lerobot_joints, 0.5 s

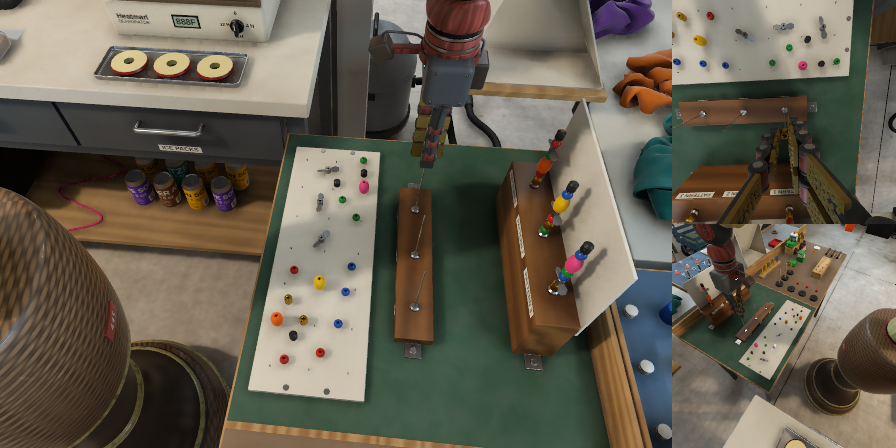R joints -7 33 15 74 0 57 23, 720 91 155, 0 0 -100, 26 96 0, 10. Torso joints 253. Camera 514 -365 665, 9 57 -82, 99 -16 -1
{"j1.pos": -7.4, "j2.pos": 33.4, "j3.pos": 15.3, "j4.pos": 74.2, "j5.pos": -0.1, "j6.pos": 56.7, "j7.pos": 22.8, "grip.pos": 7, "t1.pos": 253.1}

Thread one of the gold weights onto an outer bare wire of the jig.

{"j1.pos": -7.4, "j2.pos": 34.8, "j3.pos": 16.5, "j4.pos": 74.3, "j5.pos": 0.1, "j6.pos": 54.0, "j7.pos": 22.7, "grip.pos": 6, "t1.pos": 253.0}
